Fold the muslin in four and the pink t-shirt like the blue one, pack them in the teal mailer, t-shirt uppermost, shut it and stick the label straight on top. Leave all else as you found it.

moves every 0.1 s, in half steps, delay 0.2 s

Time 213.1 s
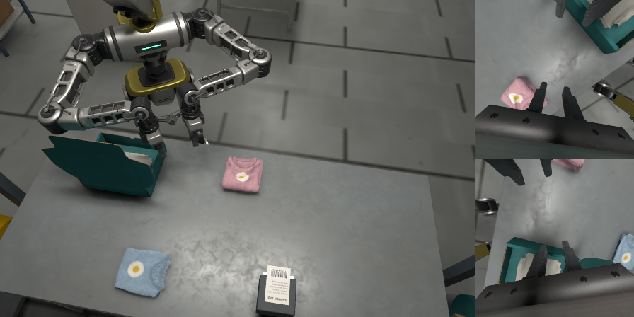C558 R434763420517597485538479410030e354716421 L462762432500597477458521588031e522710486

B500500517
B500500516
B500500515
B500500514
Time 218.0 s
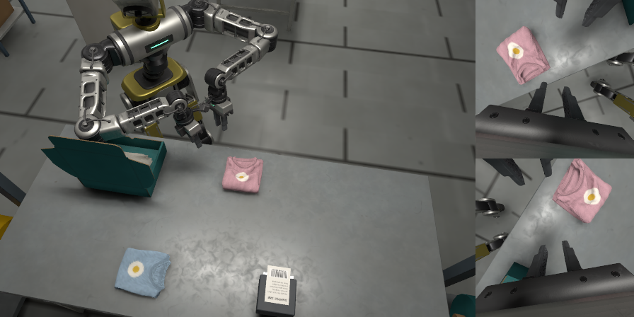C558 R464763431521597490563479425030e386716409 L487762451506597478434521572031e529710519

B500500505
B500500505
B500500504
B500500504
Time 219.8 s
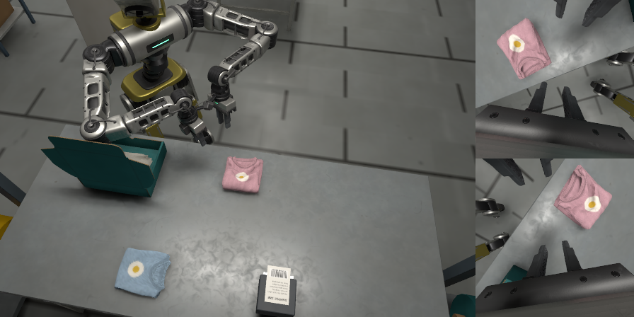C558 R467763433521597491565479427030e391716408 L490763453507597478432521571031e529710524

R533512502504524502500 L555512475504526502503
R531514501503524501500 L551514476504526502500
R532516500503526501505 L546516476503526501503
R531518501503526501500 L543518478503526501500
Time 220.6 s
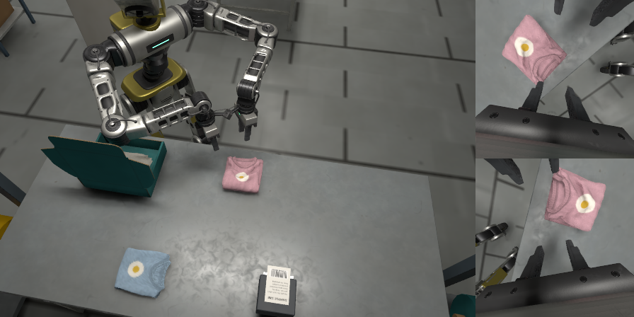C558 R481769433515598489533485407044e407720414 L511769444496598482463515592044e529714524

R524524502503520501500 L524524482503522501500
R523528503503518501500 L522528483503522501500
R523530503503520498504 L522530483504520500504
R524534505503520498500 L520534482503520498500
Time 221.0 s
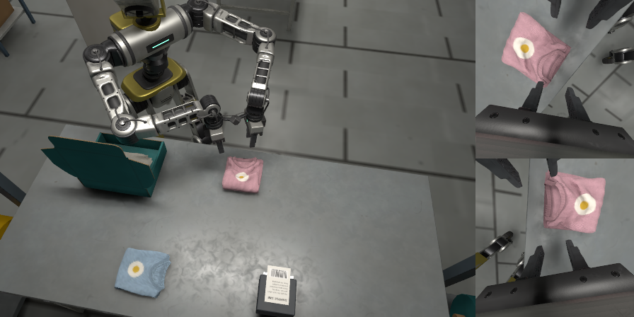C558 R486773434512599490519488403044e411722416 L516773440492599486478512597044e527715520

R521536504503520501500 L518536483502520499500
R521538504503520501500 L516538484503522501500
R521540504504520500500 L513540483504522500500
R518542503504520500500 L511542482503520498500
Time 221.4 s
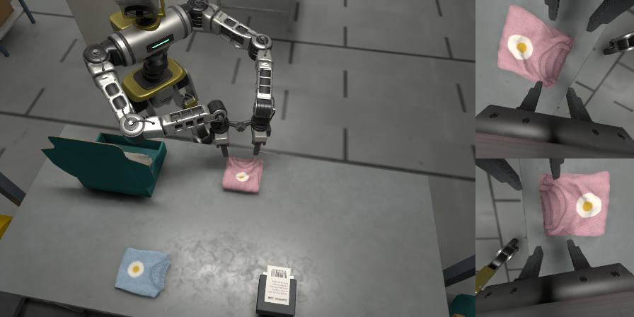C558 R492781435511599490502490401048e417727421 L521781436490599490495510599048e522720512

R516540504503518501503 L507542484502518499503
R511526503502510499500 L504526491502512499500
L502508496500504500500
R500500500
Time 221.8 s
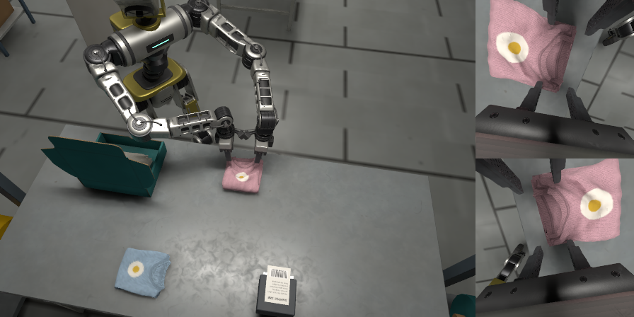C558 R495790436509599492489493401051e420731425 L523790433489599494510507599051e515723505

hold
hold
hold
R500508500500500500497 L500508500500500500497
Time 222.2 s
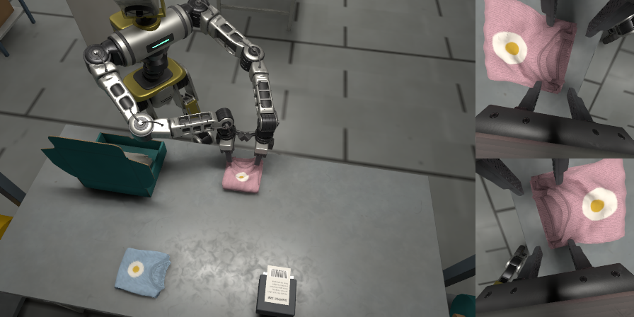C558 R496790436510599492488493401051e420731425 L523790433489599494511507599051e515723505

R500516500e503500501 L501516502
R501520502498502501500 L501522502
R501518502 L503520501497500499500
R499520503 L502520499e498502501
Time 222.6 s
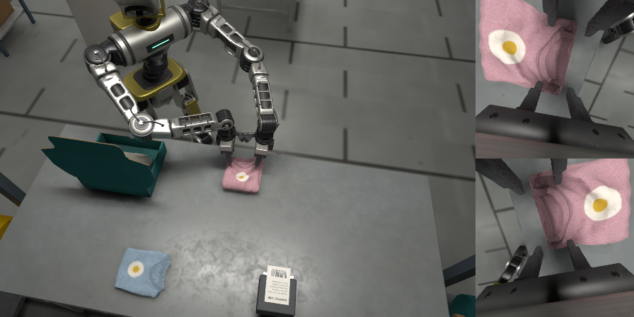C558 R496793436509599491488493401048e420731425 L523793433489599494511507599048e515725505

R498520501 L501520502
R500520500497500499497 L500520500500500500497
R500520500 L503520501500500500497
R501512502
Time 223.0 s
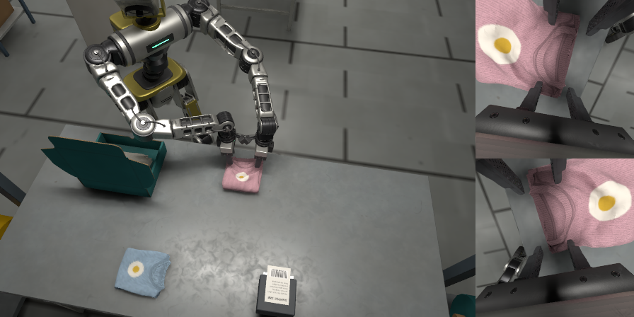C558 R496797436509599491487492401047e420732426 L523797433489599493511508599047e515725505

R500504500
L500500500
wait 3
R500502500 L501502502
R500508500 L500504500
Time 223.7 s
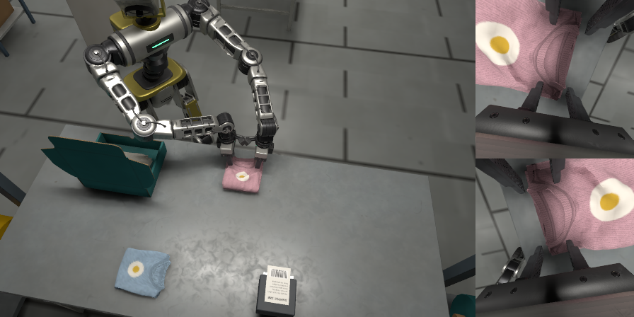C558 R496799436509599490487491401045e421734427 L524799433489599493511508599045e514727505

R502512499 L500506500
R502512499
R500512500 L500506500
hold
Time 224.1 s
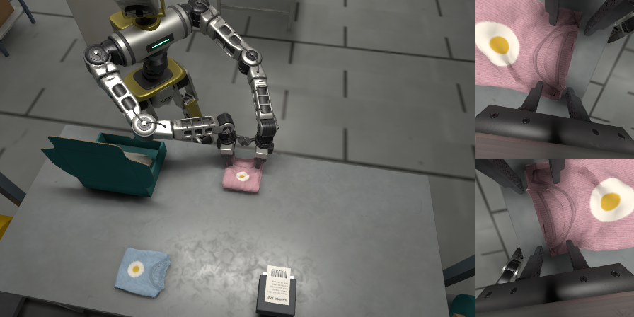C558 R496800436510599490487491401045e421734427 L523799433489599493511508599045e513727505

L500508500
R500508500 L500508500
L500508500
R500510500
L500510500
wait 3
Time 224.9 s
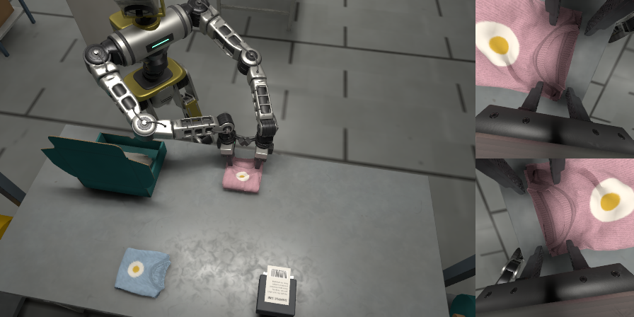C558 R496800436510599489487490401045e421734428 L523800433489599492511509599045e513727505

R499510498503500501496 L500508500500500500496
R500510496 L498508497
R499510494503500501494 L498510497503500501494
R499510494 L500510496
R499510494501500502493 L500510496500500500494
R499510494 L499510494
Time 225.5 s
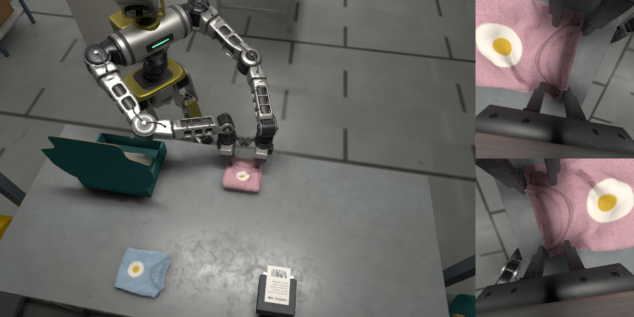C558 R496800435510599489487491401036e421734427 L523800432489599492511510599035e512727504

R499510494501500502495 L500510496500500500495
R498510492500500500500 L499510494
R498512492500500500495 L498510497501500502494
R498510492499500503500 L499510494
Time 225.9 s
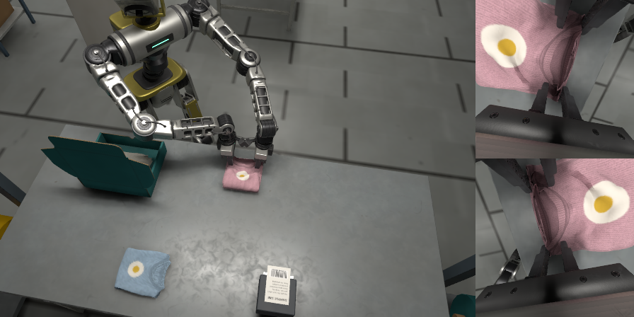C558 R496800434510599489487490401024e421734427 L523800431489599490511511599025e512727503

R498510492499500503494 L499512494500500500493
R497510490 L499510494
R498510492498500501495 L498510497500500500495
R497512490 L499510494
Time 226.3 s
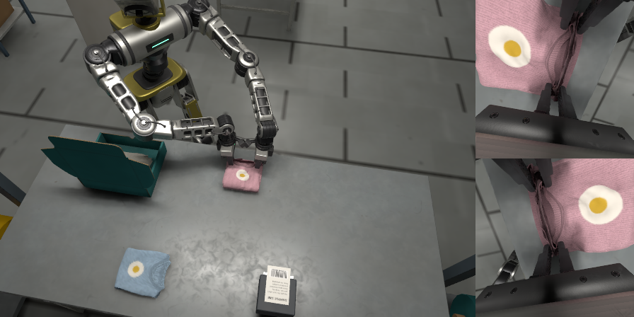C558 R496800433510599487487489401015e421734427 L523800429489599490511512599014e511727502

R497512490498500501494 L498510492498500501495
R496512489497500502494 L498510492497500499495
R496512489 L499510494497500499500
hold
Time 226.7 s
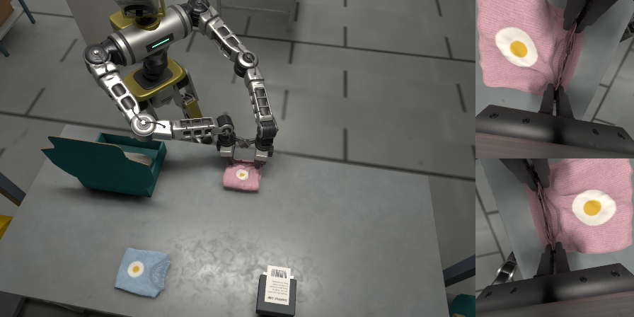C558 R496800432510599486488488402007e420734427 L523799428488599489511513599007e510727501

hold
R497510495
hold
R497512495
L499508498
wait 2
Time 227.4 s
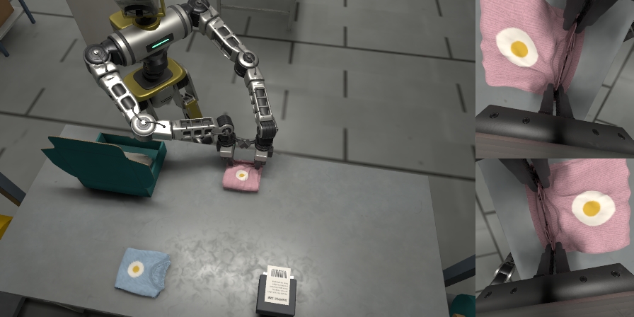C558 R496800431510598485488486402007e420733427 L523799428489599487511514598007e510728502

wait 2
R495506491499502503500 L499504498498498501500
R494500490498504504500 L500498496497498502500
R493492488495504503500 L500492491497498502500
R493484488495502503500 L499484489496500500500
R493478483494500501490 L497478486494498501500
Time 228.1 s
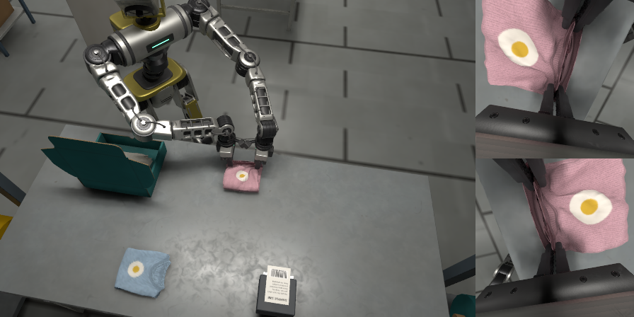C558 R495798430508598483486484402006e420733426 L523798427488598485509516598006e511727503

R495472480494498501500 L497472483494496501500
R495464475494498501500 L497464479493496500500
R495460475494498501500 L496460477493496500500
R494458478494498501500 L496458481494496501500
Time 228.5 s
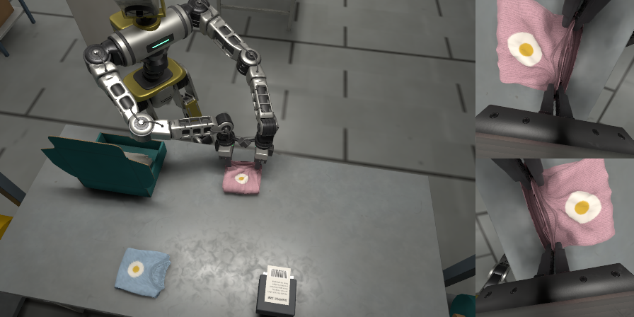C558 R494792426507597479488480403006e419730424 L522792423488597481507520598006e513725503

R496458484494498501500 L497456486494496501500
R498458492496494500500 L497456495496494500500
R497456495496492500500 L497456499496492500500
R498454497496490500500 L498456504496490500500
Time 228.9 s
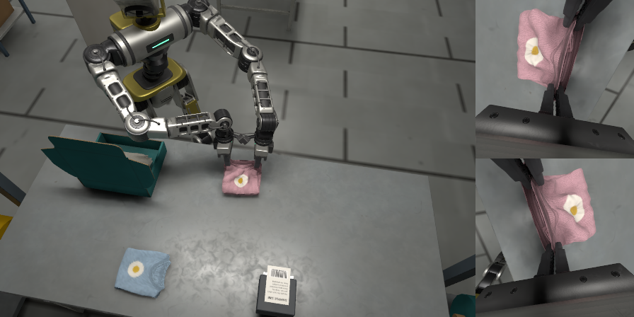C558 R493783422508597475490476403006e418725422 L521783421488596476504524597006e515721504

R497454499496490500500 L497454506497488499500
R496454500496490500500e494470490 L498452508497488499500e523472519
R496454500496490500500 L496454509496490500500
R495454499496490500500 L495454512496490500500
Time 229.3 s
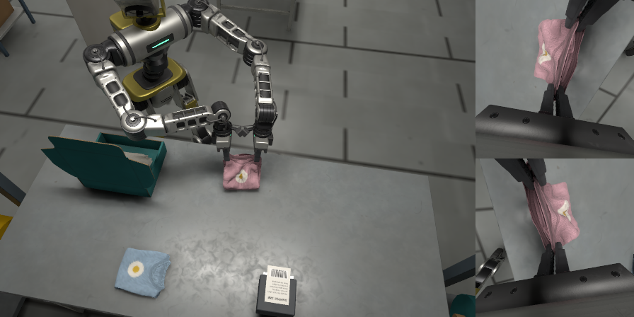C558 R492774422510596473497473404006e417722420 L521774421490596473497527596006e518718507

R496456500498490501500 L494456513496490500500
R494460501498490501500 L494460513496490500500
R494464501496490500500 L493464516498488501500
R495466503496486500500 L495466519498484501500
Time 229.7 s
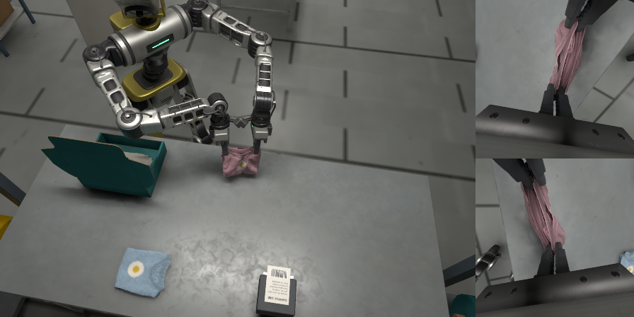C558 R491764422512595471505471404006e415715417 L519763424493595469489530595006e524713514

R495470507497480499500 L495470524497480499500
R495472515497478499500 L493472532497478499500
R496472521497478499500 L490472538497476499500
R495472528497476499500 L490472547497476499500e521478541
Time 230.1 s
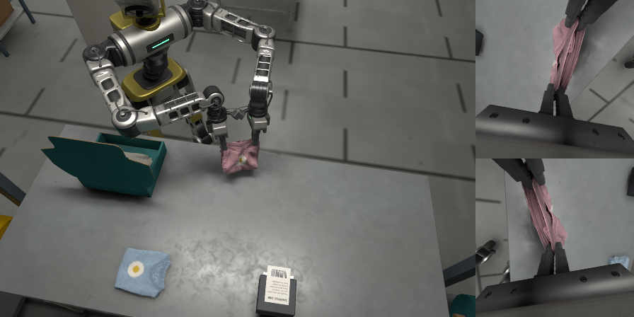C558 R490758423515594471515469406006e414712416 L518757428497594467478532592006e526710518

R497472534497476499500 L489474553499478498500
R495474540497478499500 L489474557499478498500
R495476544497478499500 L487476563498476501500
R496478549497478499500e503482501 L487478570498476501500
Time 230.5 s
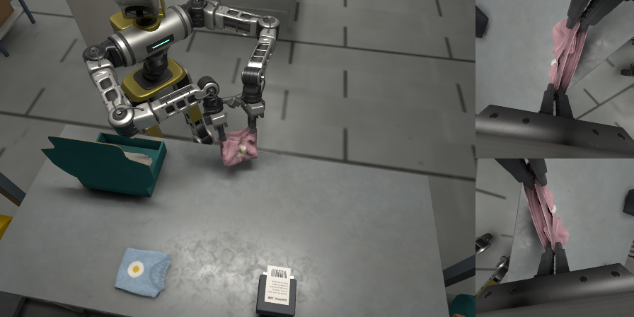C558 R489751431522594472532466412006e412709415 L515750440505593465461534585006e532706529

R496480553497476499500 L485480575497478499500
R496482558497476499500 L483482579497478499500
R497482559497478499500 L482484582500476500500
R495484560497478499500 L484484585500476500500
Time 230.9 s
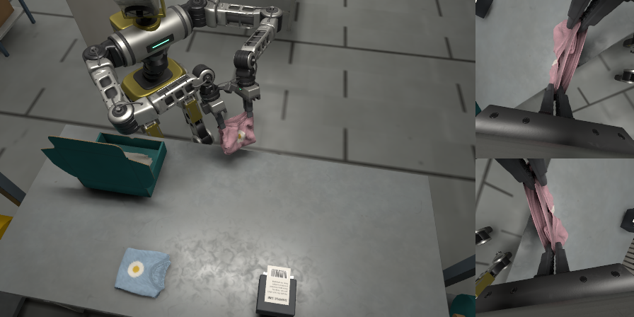C558 R488746442527593474547464419006e414706416 L512746457511593464447536576006e535704542

R494488559498478501500 L485486582499478498500
R496492537500486500500 L489494553
L497498518500496500500
hold
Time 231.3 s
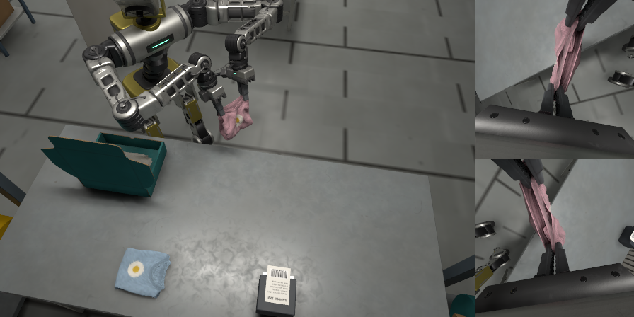C558 R487743454531592477557463427006e417705418 L509743472517592465437538568006e536702553

R502502499
hold
R500500500
hold
